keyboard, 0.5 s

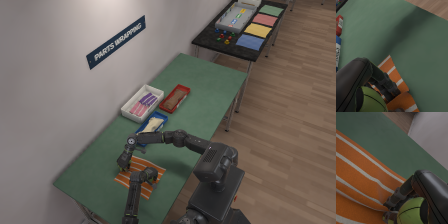R -284 1391 800, -2 100 -1, -54 -2 -84, 1, tips 14 36 125, 21 51 126, 4 52 126, -13 49 122, -28 55 109. L -108 1391 723, 2 100 3, -56 3 -83, 17, tips 15 -21 124, 21 -54 126, 4 -54 125, -13 -50 122, -28 -56 110. Base. Camera 1407, -1 73 69, 100 1 0

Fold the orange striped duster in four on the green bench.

R> a1 r1 s1 x1 thumb 2 20 -7 index -1 -8 -4 middle 1 -4 -2 little 0 -4 0 L> w2 x17 thumb 0 -14 -2 index -1 6 -2 middle 0 4 -1 ring 0 1 -1 little 0 5 0
